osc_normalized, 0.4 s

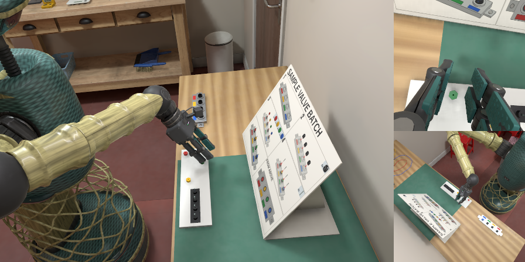R 678 -104 60, 54 0 -84, -1 -100 0, 30. Base. Camera 839 -838 766, -18 75 -64, 98 15 -10

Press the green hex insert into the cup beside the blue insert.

[0.000, -0.003, -0.062, 0.001, 0.000, -0.007, 0.47, 0.000, 0.000, 0.000]
